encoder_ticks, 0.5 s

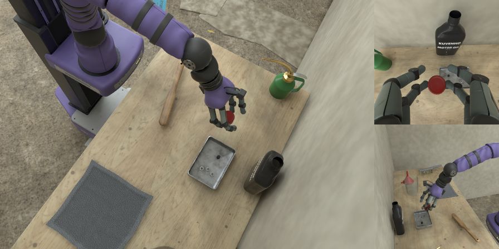R joints 45 15 45 99 -15 35 96, 634 -60 220, 58 0 -82, -1 -100 0, 43, tips 18 -29 146, 18 30 146, -18 25 146, -18 -25 146. Torso joints 462. Camera 648 -450 1034, -13 34 -93, 86 50 6
2564,2223,2566,3176,1880,2448,3135,43,18,-29,146,18,30,146,-18,25,146,-18,-25,146,462

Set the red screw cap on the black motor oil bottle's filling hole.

2445,2381,2501,2843,1808,2634,3130,43,18,-29,146,18,30,146,-18,9,142,-18,-9,141,462
